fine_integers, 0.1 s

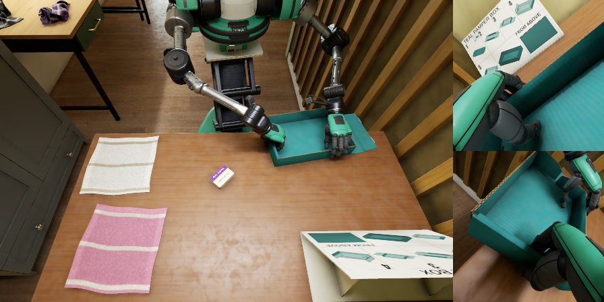R 558 47 19, 0 -6 -100, -2 100 -6, 6, tips 15 35 123, 18 56 125, 3 56 124, -13 56 121, -28 57 109. L 630 271 26, 41 -7 -91, -90 12 -41, 42, tips 16 -23 123, 20 -83 125, 4 -79 125, -12 -75 122, -27 -89 109. Base. Camera 1051 -212 774, -54 9 -84, 17 99 0
55800,4725,1887,369,-31355,960,608,1458,3516,12254,1772,5604,12451,346,5643,12398,-1267,5641,12120,-2770,5675,10949,62965,27050,2562,-18678,21332,-4725,4220,1571,-2341,12274,2044,-8254,12486,416,-7868,12476,-1223,-7529,12172,-2704,-8885,10924,0,0,0

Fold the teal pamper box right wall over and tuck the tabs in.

55992,4837,1818,330,-31348,968,790,1464,3422,12195,1670,5750,12394,354,5764,12368,-1266,5885,12006,-2769,5931,10949,62947,27106,1220,-18739,21325,-4685,4948,1549,-1472,12422,2058,-8004,12493,417,-7879,12474,-1219,-7438,12159,-2755,-8996,10877,-8,4,-5
